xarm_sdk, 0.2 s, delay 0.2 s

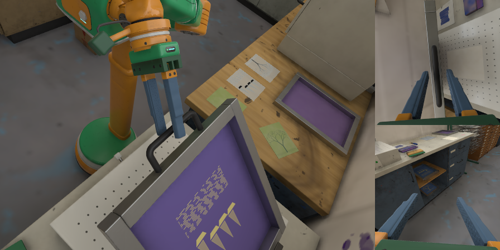R 344 -261 1067, 62 65 -44, 66 -73 -15, 80. L 322 511 1313, 27 69 -67, 0 -70 -72, 36. Camera 537 602 1665, -56 -17 -81, -60 75 26
right.set_servo_cartesian([344.1, -260.8, 1067.3, -161.0, -62.1, 25.3])
right.set_gripper_position(850)
left.set_servo_cartesian([321.8, 510.8, 1313.1, -133.0, -10.6, -11.4])
left.set_gripper_position(383)

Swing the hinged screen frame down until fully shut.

right.set_servo_cartesian([343.9, -261.3, 1067.2, -160.9, -62.2, 25.3])
left.set_servo_cartesian([322.5, 512.2, 1310.8, -132.9, -10.7, -11.5])
